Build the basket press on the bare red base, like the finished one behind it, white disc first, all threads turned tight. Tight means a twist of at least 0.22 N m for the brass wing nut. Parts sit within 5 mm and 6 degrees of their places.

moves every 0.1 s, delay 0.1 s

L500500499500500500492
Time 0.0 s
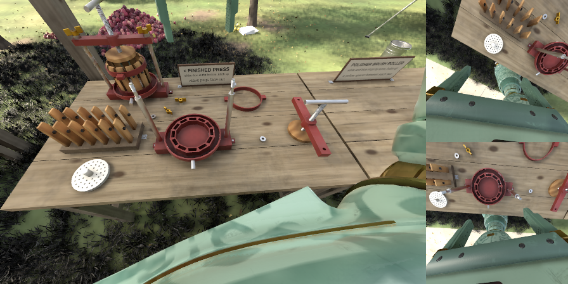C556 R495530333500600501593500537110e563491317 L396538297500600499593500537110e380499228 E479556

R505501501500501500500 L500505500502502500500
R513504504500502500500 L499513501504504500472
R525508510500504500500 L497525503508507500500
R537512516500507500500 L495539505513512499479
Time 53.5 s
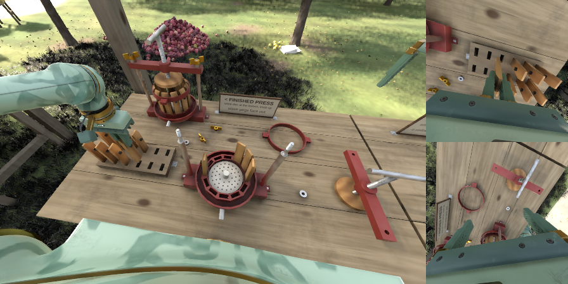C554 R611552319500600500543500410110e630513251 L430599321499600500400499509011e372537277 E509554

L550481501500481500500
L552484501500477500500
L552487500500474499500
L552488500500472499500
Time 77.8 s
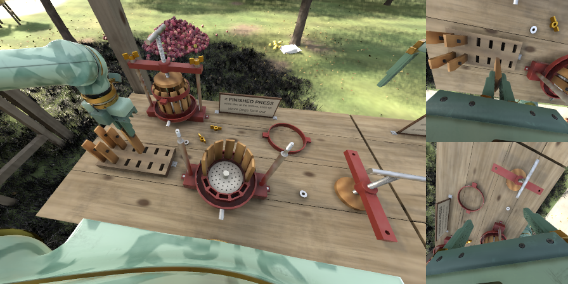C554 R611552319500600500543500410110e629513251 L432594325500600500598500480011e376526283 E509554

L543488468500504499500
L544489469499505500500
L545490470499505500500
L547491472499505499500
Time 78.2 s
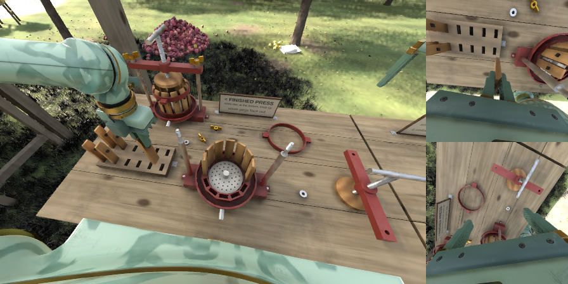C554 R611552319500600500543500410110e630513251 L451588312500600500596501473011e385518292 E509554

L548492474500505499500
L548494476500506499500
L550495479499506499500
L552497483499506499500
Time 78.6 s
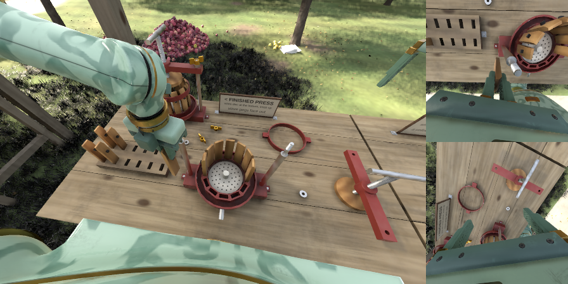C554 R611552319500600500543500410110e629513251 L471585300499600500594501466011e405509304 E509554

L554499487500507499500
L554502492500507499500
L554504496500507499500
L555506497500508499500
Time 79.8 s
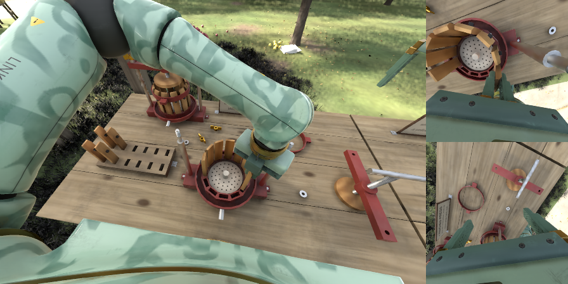C554 R611552319500600500543500410110e629513251 L527596292500600500579500439011e462516313 E509554

hold
L500502499
L500504499499501500500
L500507499
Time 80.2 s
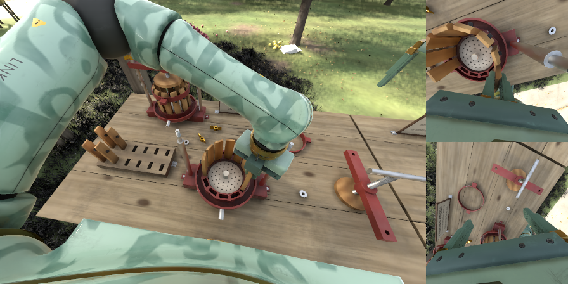C554 R611552319500600500543500410110e629513251 L527597292500600499579500439011e462517313 E509554

L500509500
L500510500
L500511499
L499511499
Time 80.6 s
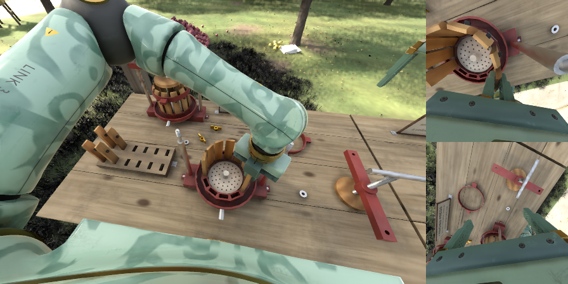C554 R611552319500600500543500410110e629513251 L527601292500600499578499438011e463520314 E509554

L499510499
L500505500
hold
hold
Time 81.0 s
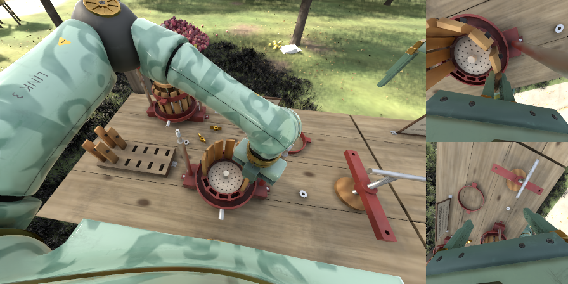C554 R611552319500600500543500410110e629513251 L527605292500600499578499438011e463522314 E509554

hold
hold
L500500499500500500515
hold
hold
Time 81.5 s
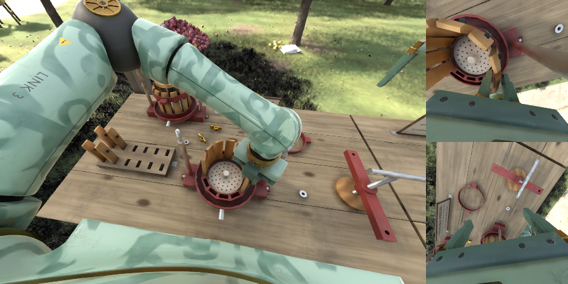C554 R611552319500600500543500410110e629513251 L527605292500600499578499438026e463522314 E509554

hold
L499494500e497500501
L499486499
L497473499
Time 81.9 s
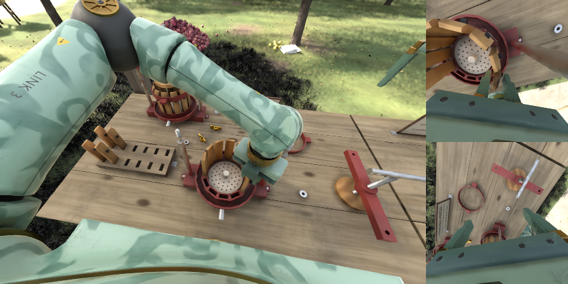C554 R611552319500600500543500410110e629513251 L527603292500600498578499438026e463522314 E509554

L493459500500499500500
L481459501500496500500
L464469502500494500500
L452481503500492500500
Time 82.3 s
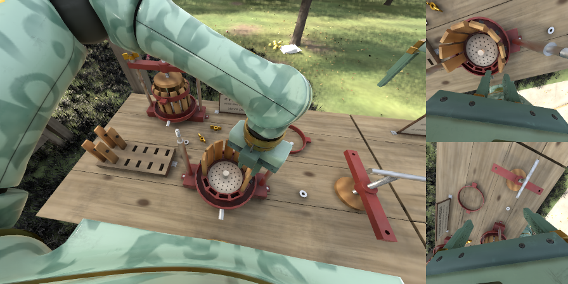C554 R611552319500600500543500410110e629513251 L521587292501600499581499441026e456511313 E509554

L447491503500491501500
L445497504500491501500
L445500505500492501500e443502495
L444501506500493501500
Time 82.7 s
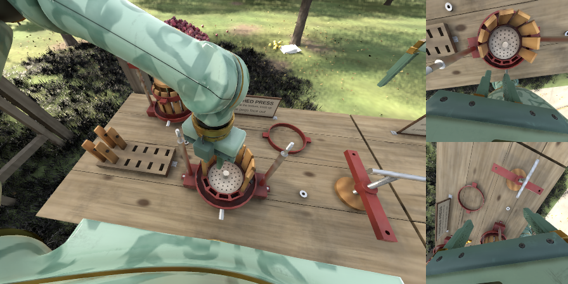C554 R611552319500600500543500410110e629513251 L501583294501600500587499451026e434505312 E509554

L444503507500494501500
L445504510500495501503
L446505513499495501500
L447505515499495501500
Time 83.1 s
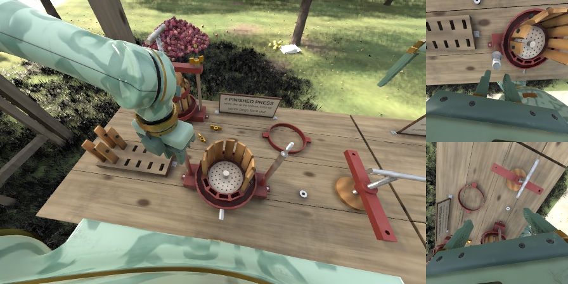C554 R611552319500600500543500410110e629513251 L477584297501600500591499459028e407509305 E509554

L447506516500496501500
L447506517500495501500
L448506517500494501500
L448506517501495501500
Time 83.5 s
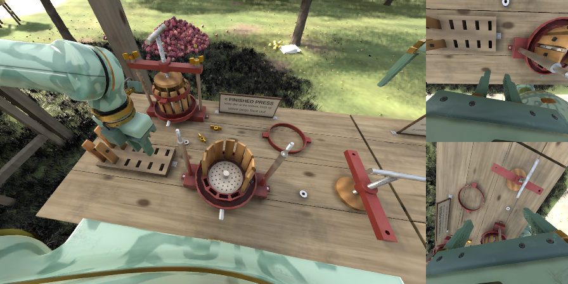C554 R611552319500600500543500410110e630513251 L451587305501600499594498467029e383518290 E509554

L448506518501495501500
L448507518500494502500
L448508518500494502500
L448509518500494501500
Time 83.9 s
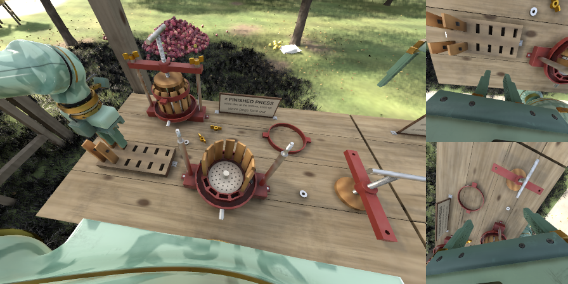C554 R611552319500600500543500410110e630513251 L428590313501600500597499475029e370529273 E509554

L448511518500494501500
L450516517500494501500
L454522516500495501500
L464524512501496501500
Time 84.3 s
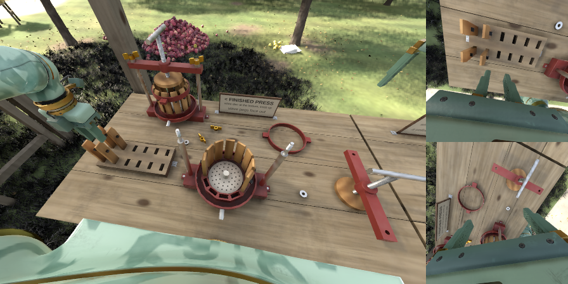C554 R611552319500600500543500410110e630513251 L409594320501600499598499483029e366537262 E509554

L480523507
L492517502
hold
hold
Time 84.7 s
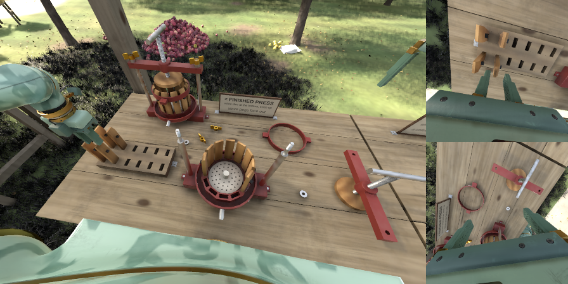C554 R611552319500600500543500410110e630513251 L399603323500600500599500486029e365538260 E509554

hold
L499507500500499501500
L499514501499499501500
L499519501
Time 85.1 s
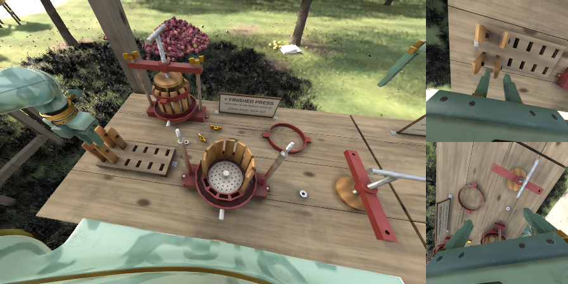C554 R611552319500600500543500410110e629513251 L398605323500600500599500486029e365539261 E509554

L500521501
L500519500
L500514499500500500471
L500507500
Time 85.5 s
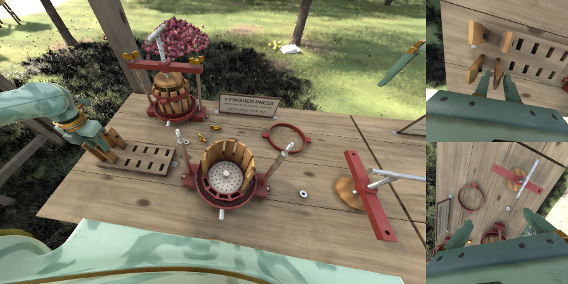C554 R611552319500600500543500410110e629513251 L398615324499600499599501487029e366539263 E509554

hold
hold
L500499500
L500491499
L500482499
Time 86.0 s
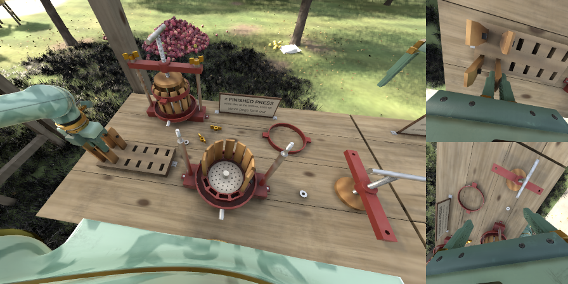C554 R611552319500600500543500410110e629513251 L398616324499600499599500487011e366539264 E509554

L502473499
L507468497500501500500
L521468492500504500500
L536471487500506500500
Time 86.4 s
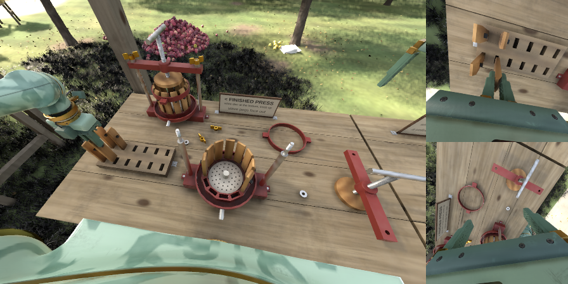C554 R611552319500600500543500410110e630513251 L400605323499600500599501486011e365538261 E509554

L544477484499507500500
L548482483499508500500
L549486483499508500500
L550488482499508499500
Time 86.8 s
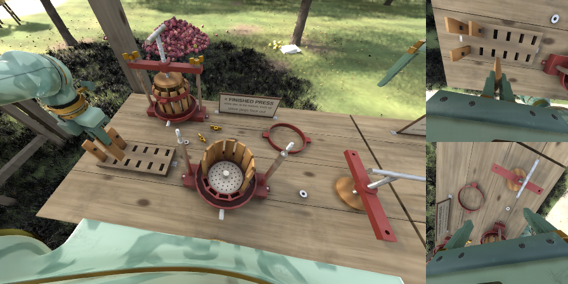C554 R611552319500600500543500410110e629513251 L418594317499600500597501476011e367535267 E509554

Re500500500 L550489482500508499500e517480531
L550490481500509499500
L550491481499509499500
L551491482499509499500
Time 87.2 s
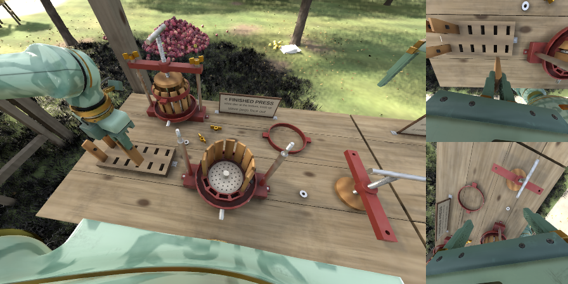C554 R611552319500600500543500410110e629513251 L440589309499600500593501463011e375527281 E509554

L551491482499511499500
L551491482500512499500
L551492482500514499500
L552492481499517499500
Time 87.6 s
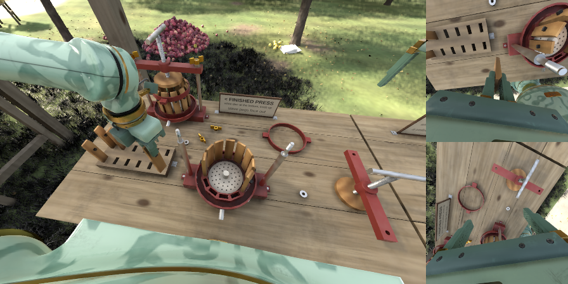C554 R611552319500600500543500410110e629513251 L462585302499600500586501449011e392517298 E509554

L552493482499521499500
L553495483499524499500
L553499483499524499500
L553504484500522499500
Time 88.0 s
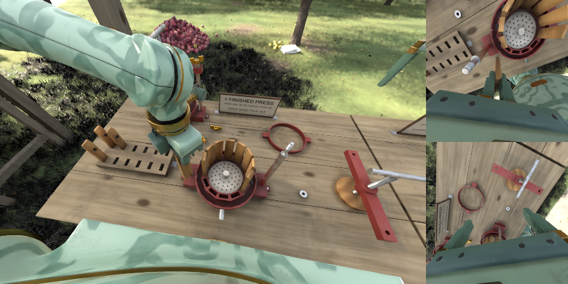C554 R611552319500600500543500410110e629513251 L485582295499600499566500425011e416511310 E509554

L553508486500518499500
L551512488500513499500
L547520490500509498500e550520505
L541526492500507498500e543527503
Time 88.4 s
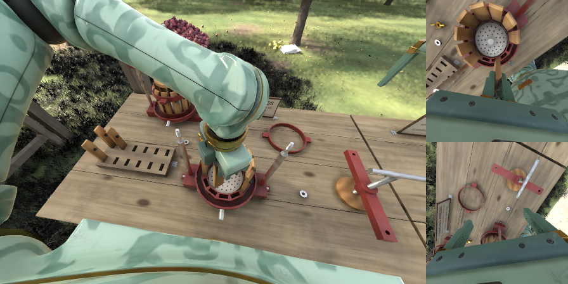C554 R611552319500600500543500410110e629513251 L507585289498600500544500410011e443513315 E509554

L525525495
L510521498500502499500
L502512499
hold
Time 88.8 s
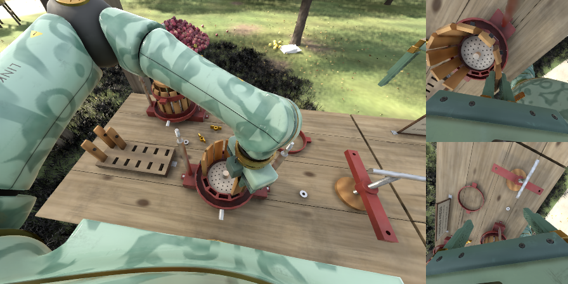C554 R611552319500600500543500410110e629513251 L519594286499600500538500407011e455522316 E509554

hold
hold
L500501499
L500504498
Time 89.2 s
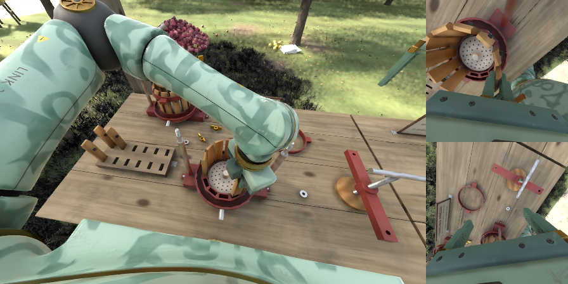C554 R611552319500600500543500410110e629513251 L519596286500600499537499407011e456523316 E509554

L500507498
L500509499
L499511499
L499511499
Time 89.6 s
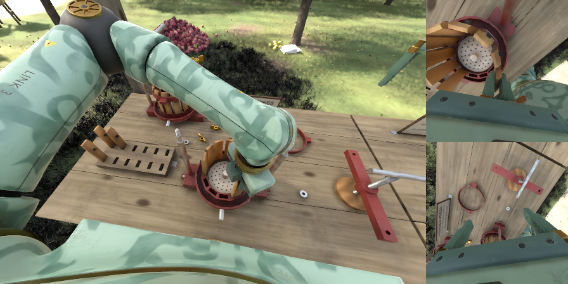C554 R611552319500600500543500410110e629513251 L519599286500600499537499407011e456525316 E509554

L500510500
L500509500
L500505500
hold
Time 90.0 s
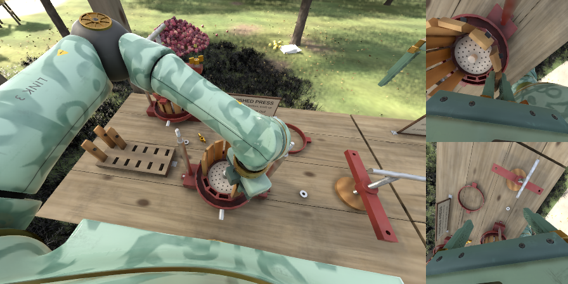C554 R611552319500600500543500410110e629513251 L519604286500600499537499407011e457528317 E509554

hold
L499500499500500500515
hold
L500499500
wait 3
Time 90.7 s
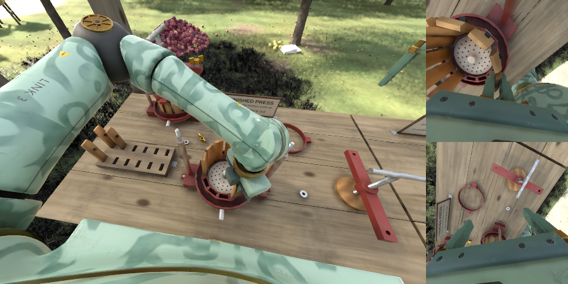C554 R611552319500600500543500410110e629513251 L519604286500600499537499407011e457528317 E509554

L500498499
L500491499
L499481500500499500500
L494467501500497500500
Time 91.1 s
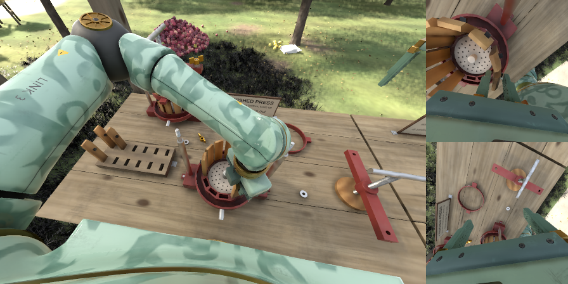C554 R611552319500600500543500410110e629513251 L519603286500600499537499407026e457527317 E509554

L487458502499494500500
L472465505499488500500e467473497
L457477508500481500500e453479497
L449487510500477500500e445485495
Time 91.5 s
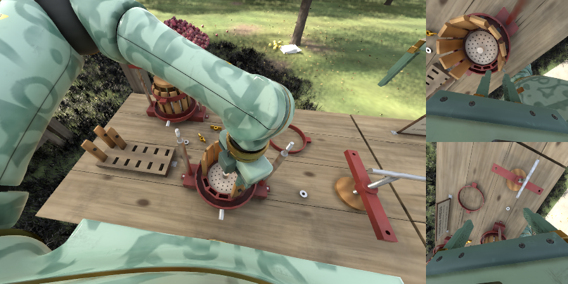C554 R611552319500600500543500410110e629513251 L515589287500600499544499410026e447515315 E509554

L448494511500477501500
L447497512500477501500
L447498513500478501500
L447500516499481501500
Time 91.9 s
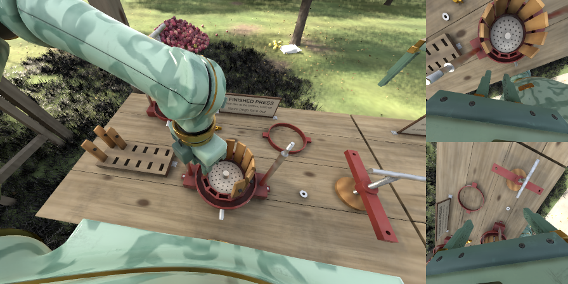C554 R611552319500600500543500410110e629513251 L490584292501600499574499433026e422510311 E509554

L449502519499484501500
L450504522500488501500
L452505525500490501500
L453505526500491501500
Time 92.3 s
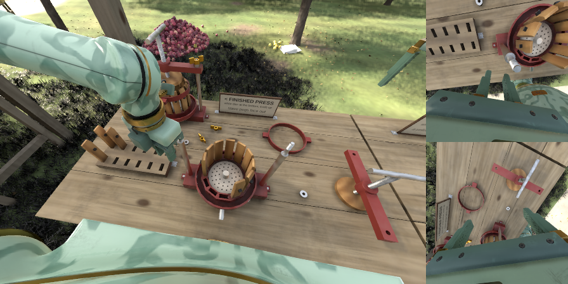C554 R611552319500600500543500410110e629513251 L468584301501600499588499453026e397514301 E509554

L452505527500492501503
L452506527500493501500
L453506528501493501500
L453506528501493501500
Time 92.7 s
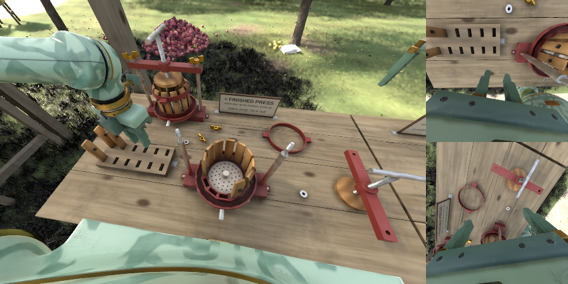C554 R611552319500600500543500410110e629513251 L447587312501600499593499464029e380522287 E509554

L453506528500493501500
L453507528500494501500
L454508528500494501500
L454510528500493501500
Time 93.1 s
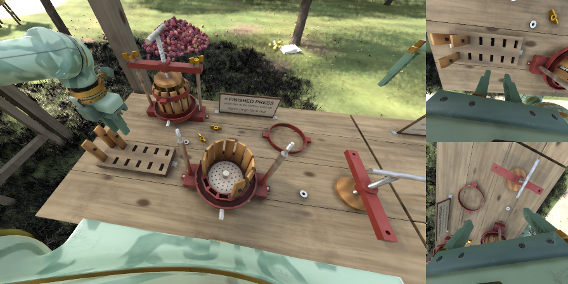C554 R611552319500600500543500410110e629513251 L427589325501600499596499474029e372529278 E509554

L454513527501493501500
L457520525501494501500
L462525522501495501500
L476525514501497501500
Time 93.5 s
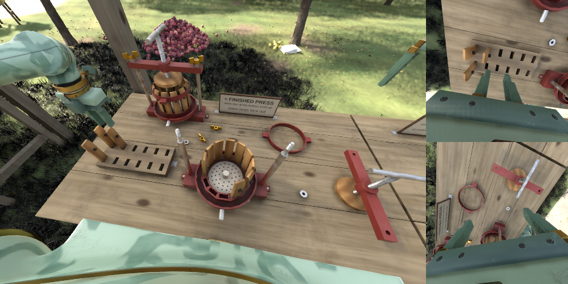C554 R611552319500600500543500410110e629513251 L407595337501600499599499483029e371532275 E509554

L489521506
L496512501500499501500
hold
hold
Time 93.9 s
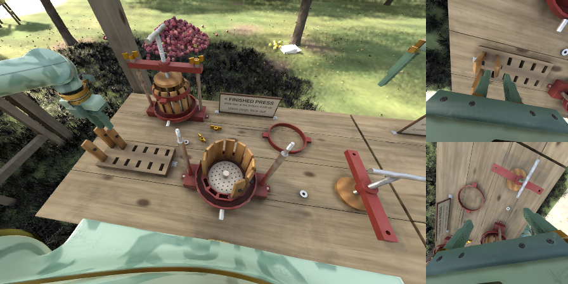C554 R611552319500600500543500410110e629513251 L401604340500600499599500486029e371534276 E509554

hold
L500506500
L501513501
L501519501501500501500
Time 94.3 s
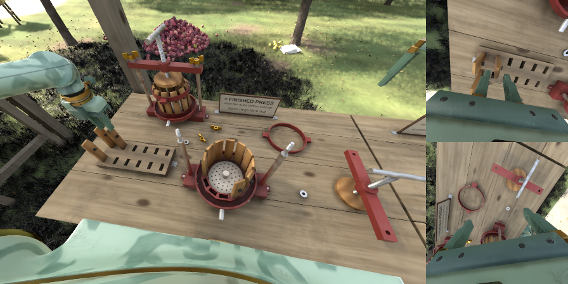C554 R611552319500600500543500410110e629513251 L401606341500600499599500486029e371535277 E509554

L500522501e503501506
L499519500
L500513500500500500471
L500507499
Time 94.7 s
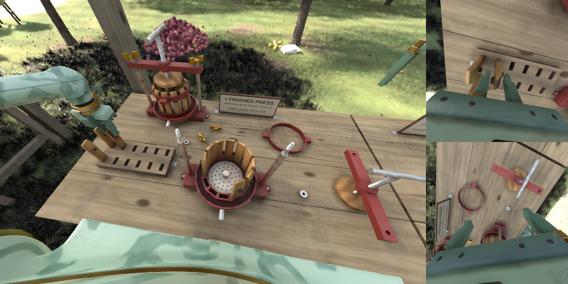C554 R611552319500600500543500410110e629513251 L401614341499600500599501486029e373535279 E509554

hold
hold
L500499500
L500492500
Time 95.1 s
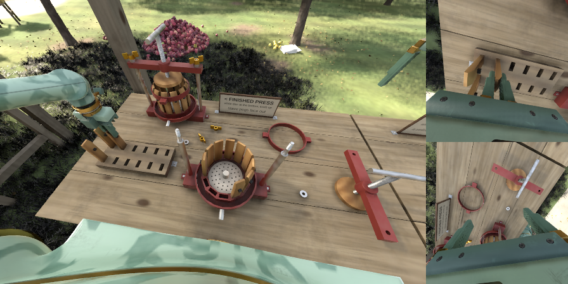C554 R611552319500600500543500410110e629513251 L401616341499600499599501486011e373536279 E509554

L500483500
L501474498500501500500
L505468496500503500500
L517469488500509500500
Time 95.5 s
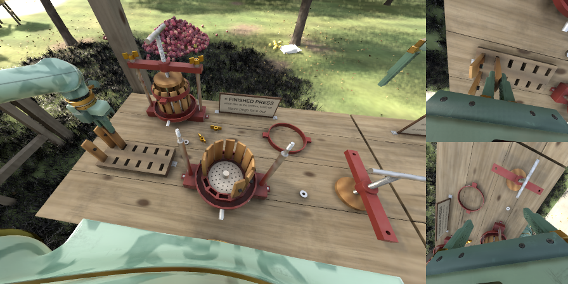C554 R611552319500600500543500410110e629513251 L401607340499600500599501485011e372535278 E509554

L530472479500515500500
L538478474499518500500
L541482472499520500500
L542486471499521500500
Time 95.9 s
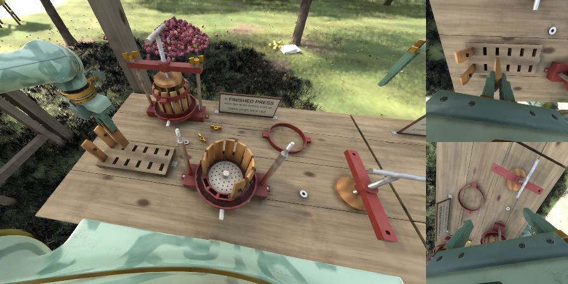C554 R611552319500600500543500410110e629513251 L415595332499600500593501463011e371532275 E509554

L543488471499521499500
L544489471499520499500e509489513
L545490471499518500500e513485519
L545491471499515500500e517484523
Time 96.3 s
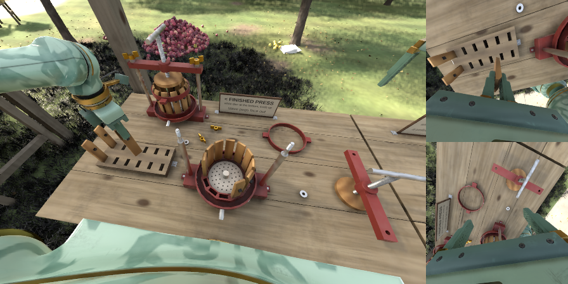C554 R611552319500600500543500410110e629513251 L431591321499600500579501439011e373529279 E509554

L545492472499513499500
L545492473499511499500
L545493473499508500500
L546494473500505499500
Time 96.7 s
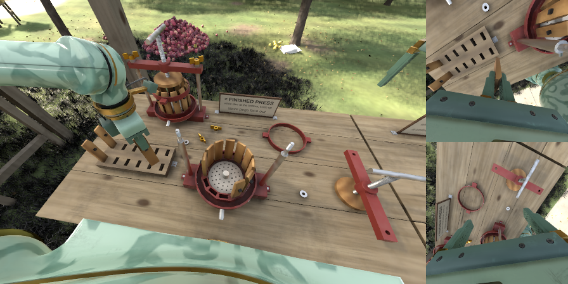C554 R611552319500600500543500410110e630513251 L454587308499600500564501423011e383522291 E509554

L547495474500504499500
L548496474499505499500
L548497475499508499500
L548499477499512499500
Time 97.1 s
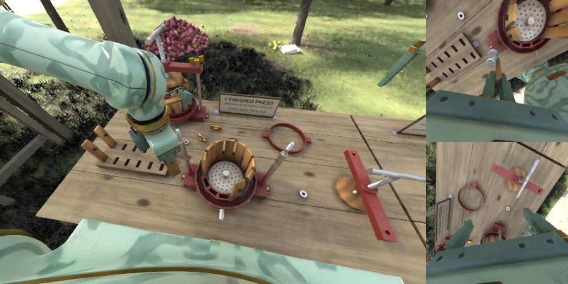C554 R611552319500600500543500410110e629513251 L472585298499600500559501419011e402513304 E509554

L549501478500518499500
L550504481500527499500
L550508483499535499500
L546516486499538499500
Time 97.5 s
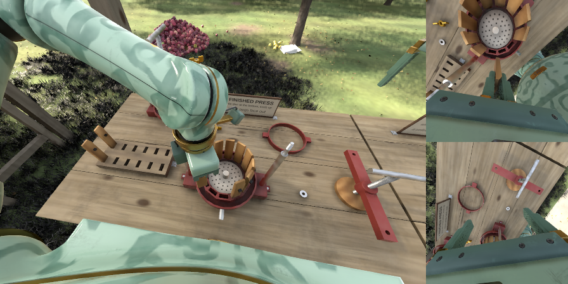C554 R611552319500600500543500410110e629513251 L493585289499600501534501406011e428511313 E509554

L539523489499535499500
L525524493500522499500
L510520497500508499500e512524504
L502512499500502499500e501514503
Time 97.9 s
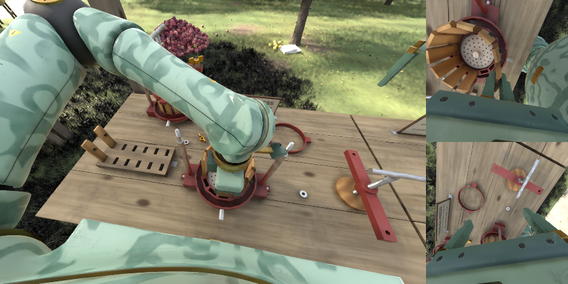C554 R611552319500600500543500410110e629513251 L509595285499600500487500401011e446521317 E509554

hold
L500500499
hold
L500500499
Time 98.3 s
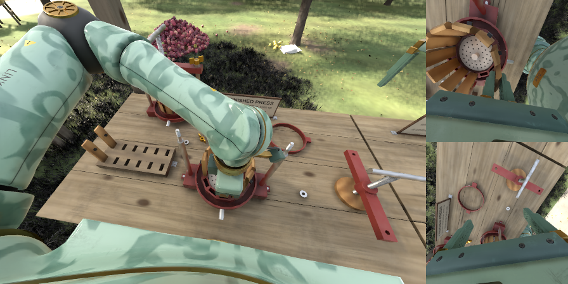C554 R611552319500600500543500410110e629513251 L509597285500600500486500401011e447525318 E509554

L500503499
L500507500499500500500
L500511500
L499513500
